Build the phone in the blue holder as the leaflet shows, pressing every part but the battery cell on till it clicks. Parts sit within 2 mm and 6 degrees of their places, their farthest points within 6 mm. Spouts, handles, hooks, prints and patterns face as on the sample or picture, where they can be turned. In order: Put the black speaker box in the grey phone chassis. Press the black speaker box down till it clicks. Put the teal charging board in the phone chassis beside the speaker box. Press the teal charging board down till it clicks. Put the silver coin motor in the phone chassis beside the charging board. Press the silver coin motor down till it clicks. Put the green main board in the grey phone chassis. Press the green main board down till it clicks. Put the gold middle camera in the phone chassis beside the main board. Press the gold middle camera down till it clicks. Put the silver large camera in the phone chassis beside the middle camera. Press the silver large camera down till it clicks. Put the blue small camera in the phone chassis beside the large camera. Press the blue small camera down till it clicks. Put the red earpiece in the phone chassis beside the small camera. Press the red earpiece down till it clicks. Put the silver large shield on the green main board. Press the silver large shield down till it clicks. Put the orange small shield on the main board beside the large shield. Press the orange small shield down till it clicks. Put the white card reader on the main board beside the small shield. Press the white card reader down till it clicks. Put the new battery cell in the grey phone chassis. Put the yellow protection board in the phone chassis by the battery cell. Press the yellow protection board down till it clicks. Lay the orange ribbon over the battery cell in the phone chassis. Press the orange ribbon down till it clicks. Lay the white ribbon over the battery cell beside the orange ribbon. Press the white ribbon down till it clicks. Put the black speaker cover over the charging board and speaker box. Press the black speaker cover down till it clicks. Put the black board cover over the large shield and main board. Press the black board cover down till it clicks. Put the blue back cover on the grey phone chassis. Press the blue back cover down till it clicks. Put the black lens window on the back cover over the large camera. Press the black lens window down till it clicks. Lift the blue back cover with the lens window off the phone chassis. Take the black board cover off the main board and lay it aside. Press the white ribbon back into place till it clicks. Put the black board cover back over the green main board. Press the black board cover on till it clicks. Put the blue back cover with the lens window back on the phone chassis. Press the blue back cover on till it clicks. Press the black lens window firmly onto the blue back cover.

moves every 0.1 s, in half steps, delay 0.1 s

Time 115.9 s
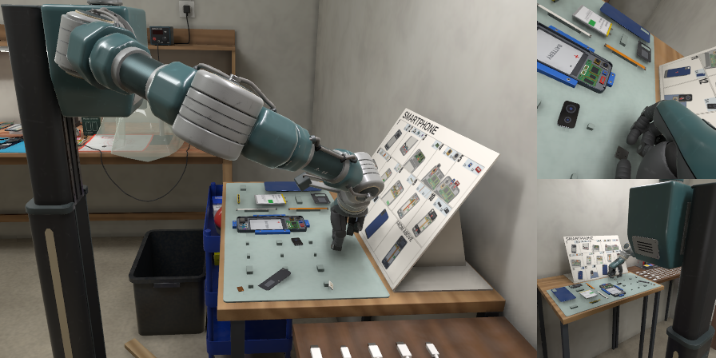C520 R540612459495600500512500599011t517529606i517565608m506544574r490540566l478539559e484528391

R497506504i500501500
R498506502
R498508502
R498508502
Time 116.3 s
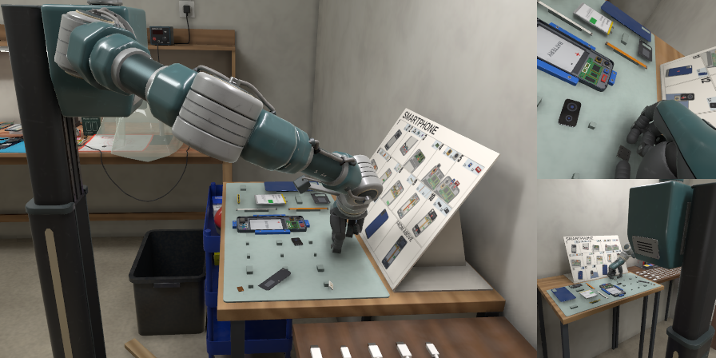C520 R540613459495600500512500599012t517528607i517566608m506544574r490540566l478539559e484529391

hold
hold
R498500502
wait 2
Rt500505500i500495500
hold
Ri501495500
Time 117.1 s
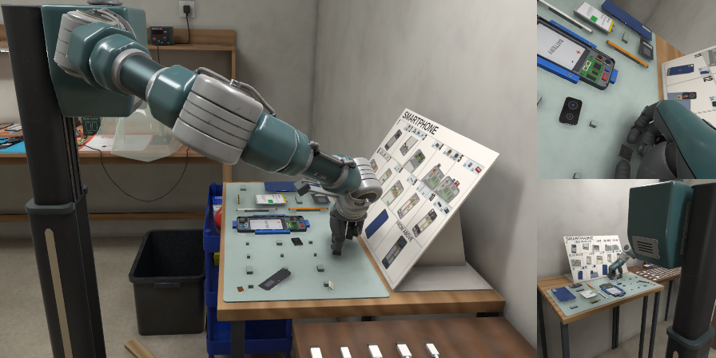C520 R540614459495600501512500599011t517529607i517565608m506544574r490540566l478539559e484529391

Rt500502500i500496500
Ri500497500
Rt500501500
Rt500498499
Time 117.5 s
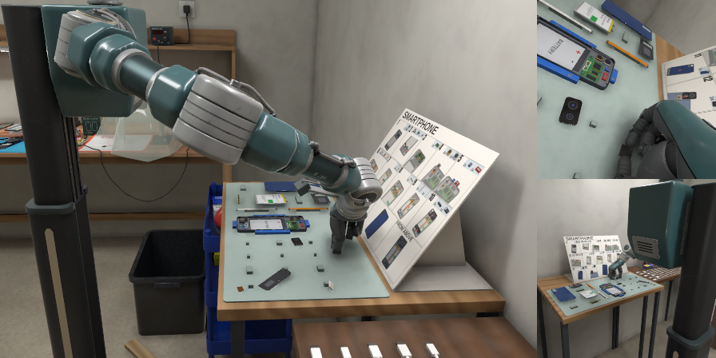C520 R540614459495600500512500599004t517533607i518560608m506544574r490540566l478539559e484529391

Rt501501498i501496498m500500498r500500499l501501499
Rt501503498i501495498m500500497r500500497l501500497
Rt500503499m500500497l501500497
Rm500500497r500500497l500500497
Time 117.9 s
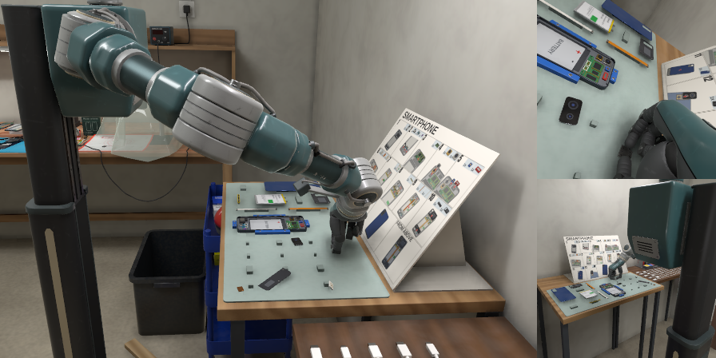C520 R540614459495600500512500599004t518533606i518559608m506544572r490540565l479539558e484529391

Rm500500497r500500497l500500498
R498496502m500500497l500500498
R498490502m500500497r500500497l501501498
R495480507500506500500
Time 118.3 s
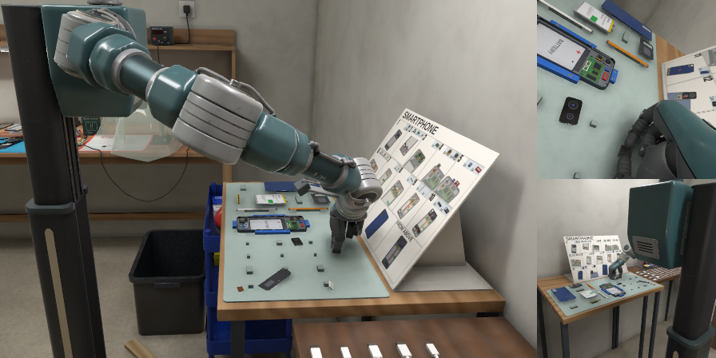C520 R540614459495600500512500599004t518533606i518559608m506544569r490540561l479539555e484529391

R489472514500516500500t500503498m500500497r500501498l500501498
R482476521500528500500
R477488526500538500500e496466487
R474496532500544500500m500501499r499501499l500501499e507454497
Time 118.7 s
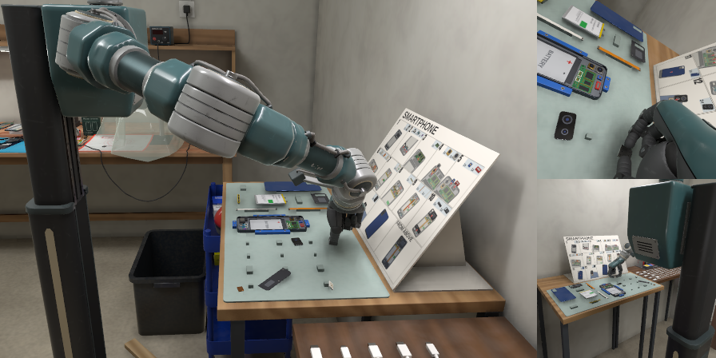C520 R538610461495600501522500598004t518533606i518559608m506544565r490541559l479540553e482526389

R476498532500544500500e515448507
R477498528500540500500e516456511
R477500526500536500500e507482505
R475498526502534500500e491514492
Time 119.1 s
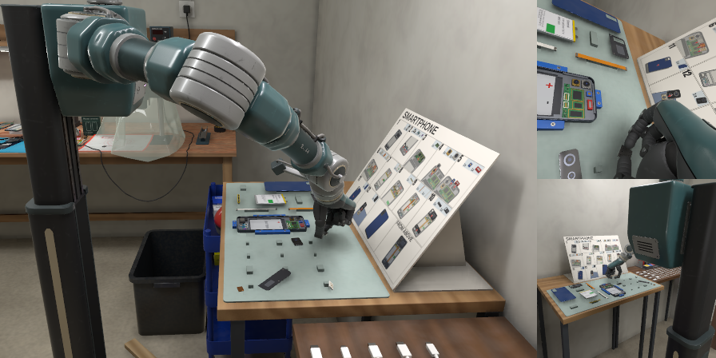C520 R534610466496600502549500587004t518533606i518559608m506545564r490541558l478541552e485516390

R477498524502532500500e480546486
R480500523500532500500e476558485
R477502528498542500500e477568492
R468500539498558500500e483576505
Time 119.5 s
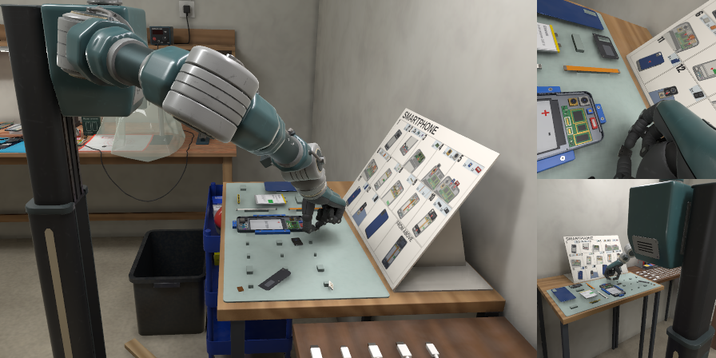C520 R530610471496600504567500574004t518533606i518559608m506545564r490541558l478541552e482522387

R461500548500570498500e494576521
R458502553500576498500
R460506552500574498500
R468506541500558498500
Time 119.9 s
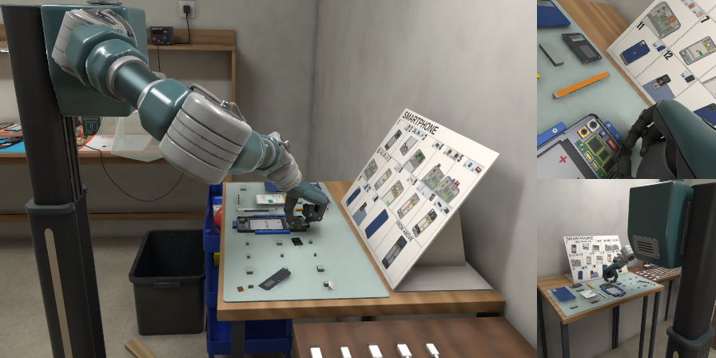C520 R523610479499600504593500537004t518533606i518559608m506545564r490541558l478541552e480537391

R479506527500538498500
hold
R495502503
hold
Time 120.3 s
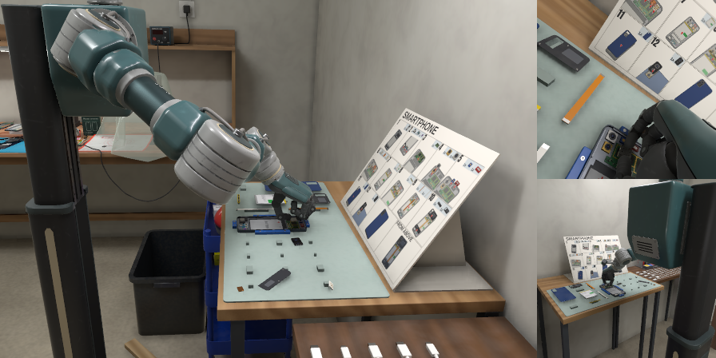C520 R518611485501600505600498508004t518533606i518559608m506545564r490541558l478541552e482547400

hold
R499502504498498502500
R501506504498496502500
R501508504
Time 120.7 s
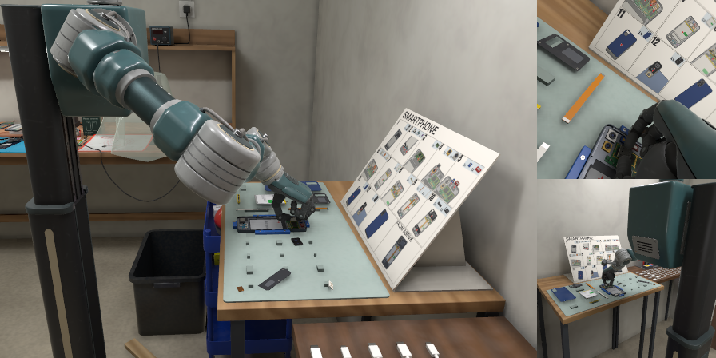C520 R518611485501600505600499509004t518533606i518559608m506545564r490541558l478541552e483547400

R500506502500498500500
R498504502500498500500
hold
hold
